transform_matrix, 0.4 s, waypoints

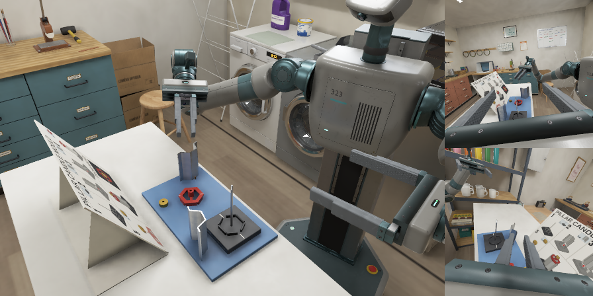R 500 -323 1104, 67 61 -42, 70 -71 10, 26. L 540 95 1188, -14 -99 -7, -99 14 5, 128. Base. Camera 1023 202 1567, -65 -50 -58, -61 80 -1
right matrix: 0.236 0.701 0.673 0.500 0.368 -0.706 0.605 -0.323 0.899 0.105 -0.425 1.104; gripper: 0.026
left matrix: 0.043 -0.989 -0.142 0.540 -0.078 0.138 -0.987 0.095 0.996 0.053 -0.071 1.188; gripper: 0.128
base: 0.000 0.000 0.000

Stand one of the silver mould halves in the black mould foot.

right matrix: 0.365 0.853 0.372 0.598 0.621 -0.521 0.586 -0.202 0.694 0.017 -0.720 1.032
left matrix: 0.042 -0.989 -0.142 0.541 -0.077 0.138 -0.987 0.095 0.996 0.052 -0.070 1.188
